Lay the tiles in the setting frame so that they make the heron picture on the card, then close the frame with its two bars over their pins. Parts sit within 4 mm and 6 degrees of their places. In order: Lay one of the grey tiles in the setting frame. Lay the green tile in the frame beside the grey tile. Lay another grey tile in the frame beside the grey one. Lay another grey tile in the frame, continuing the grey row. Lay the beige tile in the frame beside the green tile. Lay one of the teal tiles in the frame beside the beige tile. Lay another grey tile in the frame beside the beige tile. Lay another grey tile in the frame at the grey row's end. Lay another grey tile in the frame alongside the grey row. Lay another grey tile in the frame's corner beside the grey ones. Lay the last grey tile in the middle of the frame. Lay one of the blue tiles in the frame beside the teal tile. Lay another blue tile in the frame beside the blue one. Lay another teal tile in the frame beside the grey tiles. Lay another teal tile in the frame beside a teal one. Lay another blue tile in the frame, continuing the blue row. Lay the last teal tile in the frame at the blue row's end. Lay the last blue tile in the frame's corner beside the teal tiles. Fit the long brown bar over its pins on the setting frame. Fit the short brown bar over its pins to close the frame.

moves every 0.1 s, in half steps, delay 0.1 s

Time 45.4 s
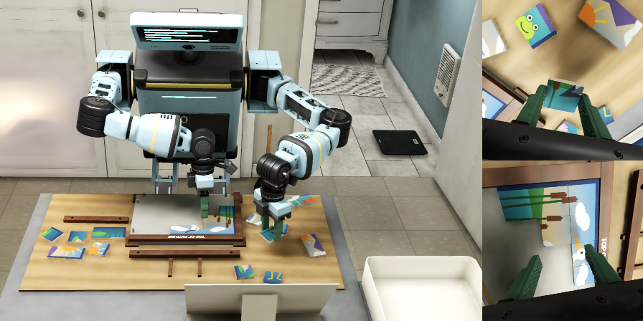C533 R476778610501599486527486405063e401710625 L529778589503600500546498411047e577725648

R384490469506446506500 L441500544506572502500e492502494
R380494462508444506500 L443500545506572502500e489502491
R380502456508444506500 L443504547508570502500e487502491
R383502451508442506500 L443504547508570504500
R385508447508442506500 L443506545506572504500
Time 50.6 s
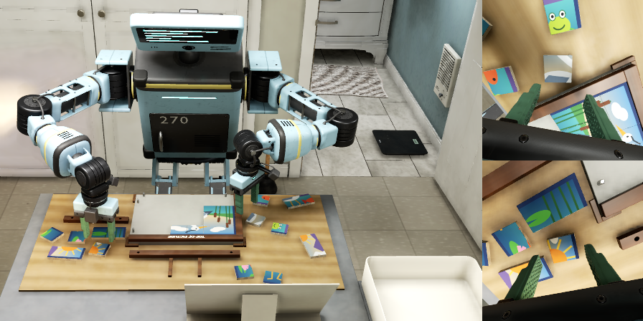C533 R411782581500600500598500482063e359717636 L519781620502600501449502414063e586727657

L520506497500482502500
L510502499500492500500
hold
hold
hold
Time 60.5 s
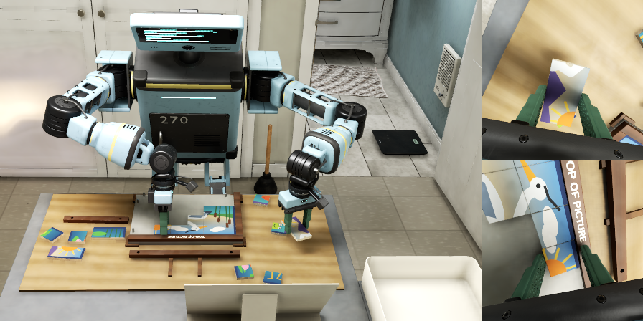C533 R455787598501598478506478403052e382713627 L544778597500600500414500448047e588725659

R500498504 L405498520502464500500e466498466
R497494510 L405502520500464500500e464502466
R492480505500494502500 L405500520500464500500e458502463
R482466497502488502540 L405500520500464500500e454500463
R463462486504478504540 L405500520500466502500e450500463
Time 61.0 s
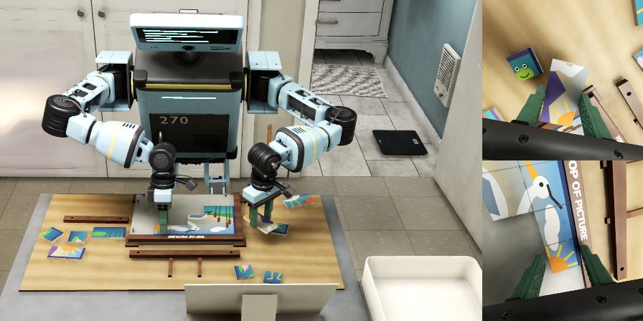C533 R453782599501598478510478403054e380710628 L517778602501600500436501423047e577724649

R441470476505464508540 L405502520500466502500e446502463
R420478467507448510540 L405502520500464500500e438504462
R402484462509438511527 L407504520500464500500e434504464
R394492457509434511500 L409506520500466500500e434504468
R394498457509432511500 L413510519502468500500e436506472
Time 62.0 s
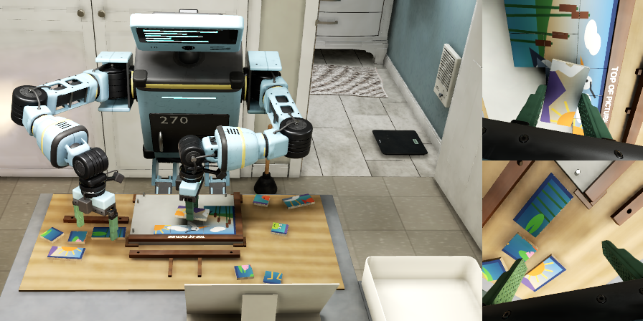C533 R402779578501600496595498469110e354713640 L468781612500600501494501400047e541727633

R430516472506452502500 L443510512500478500500
R451514479504466502500 L461506508498484500500
R471510488502480502500 L476502504498492500500
R486506495502490502500 L490502503500496500500
hold
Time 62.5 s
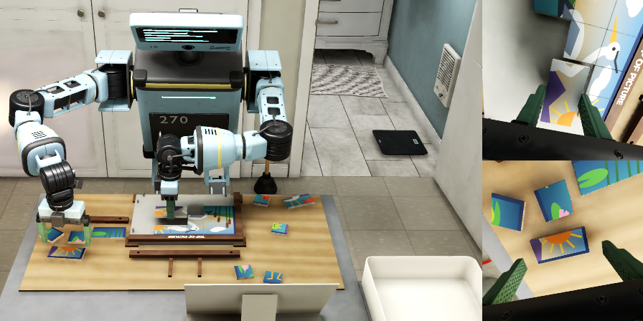C533 R389782573500600500600500496110e353716640 L458783614501600501507501400047e532728632

R500500498 L500500500
hold
hold
R500510502 L500506502
R500524502498500498500 L502518502500500502500
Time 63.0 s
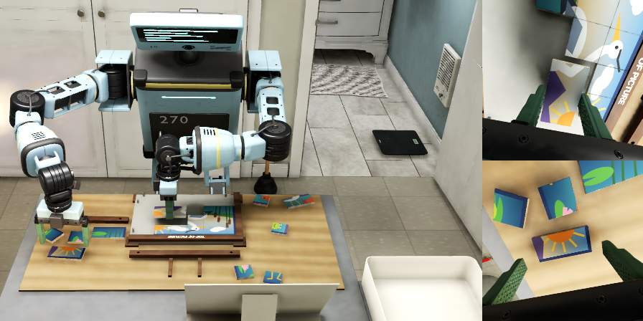C533 R389782573500600500600500496110e353716640 L458783614501600501507501400047e532728632

R500536502 L504524502
R500538500 L506522500
R500532500 L506516500
R500522500500500500481 L504508500498500500510
R500510500 L502502500498500500505
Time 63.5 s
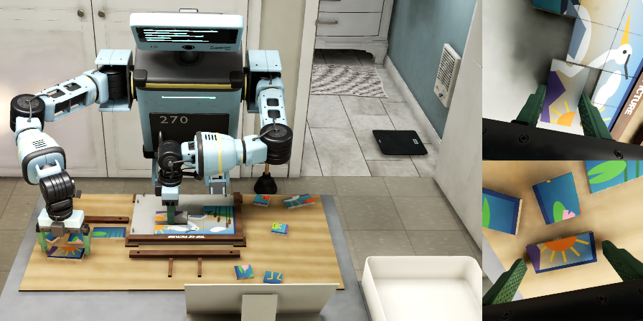C533 R389791573501600499600499496109e353720640 L459789615500600500507500400049e534731633

R500504500
hold
hold
R500502500500500500495 L500498500494500500500
L500494498484500499500
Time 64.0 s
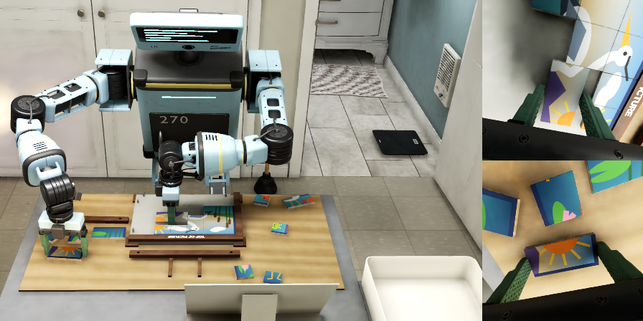C533 R389791573501600499600499496095e353721640 L459789615500600499507499400052e534731633

L500492496480500499500
L500494494480500499500
L503496490486500499500
L503498484e502488498
L505500480
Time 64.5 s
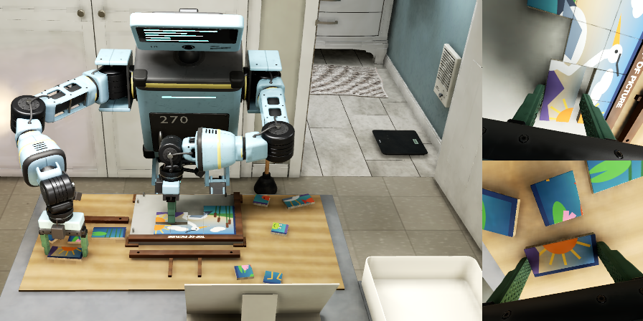C533 R389791573501600499600499496095e353721640 L460787613501599484507484402052e535728633

L505500482
L503498488
L500500494
R500494500 L498500502
R500482500 L498498508
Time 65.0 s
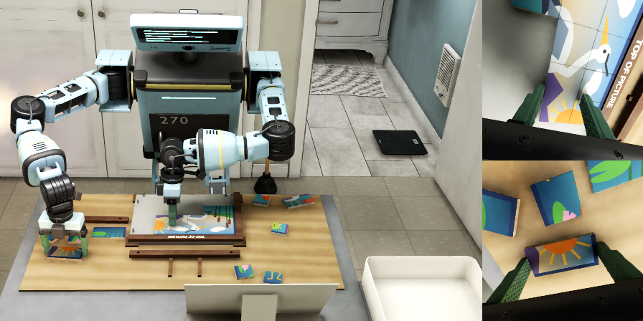C533 R389791574501600499600499496095e353721640 L460787610501599484507484401052e535728633

R502466500e498478504 L501484512500502500500
R506458504500504500500 L511468511500504498540
R515458511500514500500 L529462514500510498540
R529464518500524500500 L553468519502518498540
R542470527500534500500 L578474527504528496540
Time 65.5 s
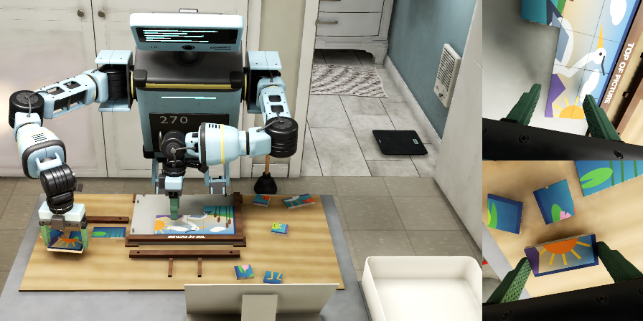C533 R392783575501600499599499489095e352715641 L465781614501599484501484401076e542724633

R552478533500542500500 L600482534506536494527
R560488540502548500500 L614490541508542495500
R563494544502552498500 L619496544508544495500e619492552
R565498544500554500500 L623500546506544494500e618492564
R563500544500556500500e517484491 L625500546506546494500e613496575
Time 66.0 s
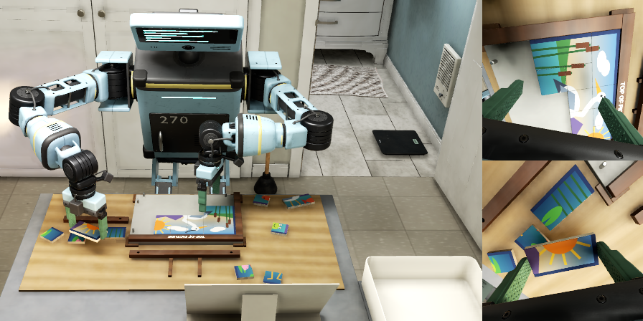C533 R409778586500600499583499444095e354712640 L497777625500599489461490408110e572722645

R565502544502556498500 L625502544508546497500e611502589
R565500544500556498500 L623502544508546497500e604502601
R565506544500554500500 L623508544506546496500e595504612
R563508544500554500500 L623510544506546496500e585504622
R561508542500554500500 L620512542506544498500e568504625
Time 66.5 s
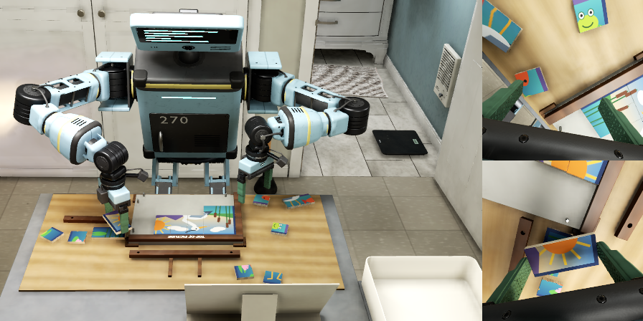C533 R425780597500600499549499413095e361709636 L528778636500600495428496430110e600722674

R558508540500550500500 L614512539506540498500
R550510533502542498500 L596514534504536498500
R538512526502534498500 L576512527504528498500
R527508518500524500500 L553510517502520498500
R515506511500514500500 L531506510502512498500
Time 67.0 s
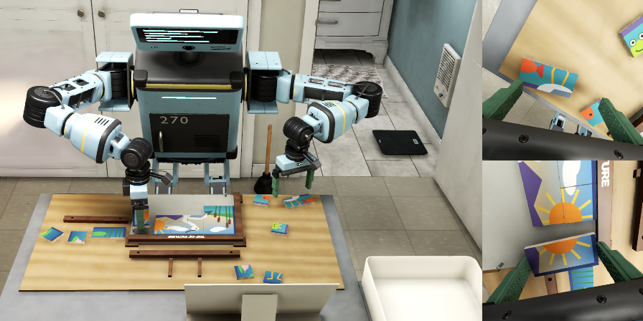C533 R439782607500600499509499400095e368709632 L555782646500600500409500458110e609724701

R508504504500506500500 L516504505500506500500
L506502502500502500500
R500500500
hold
hold
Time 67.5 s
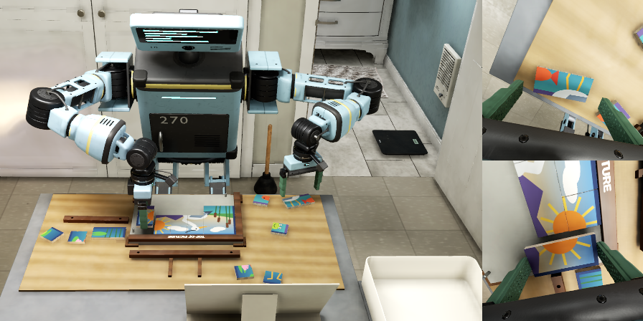C533 R440783608500600500506500400095e369709632 L557782647500600500408500461110e610724703

R500506500500502500500 L498510500
R500518500 L498524500
R502524500500502502500 L500534500
R504522500 L502538500
R506516500 L500532500
